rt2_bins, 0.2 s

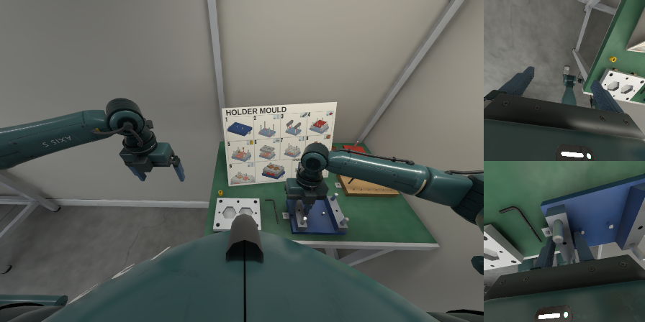R 349 -186 51, -24 0 -97, -1 -100 0, 38. L 400 248 160, 0 0 -100, 0 -100 0, 110. Base. Camera 108 1 557, 67 1 -74, 1 -100 0

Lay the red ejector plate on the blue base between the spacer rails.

0 128 129 151 128 128 128 167 128 128 128 128 128 128 0 128 128 128
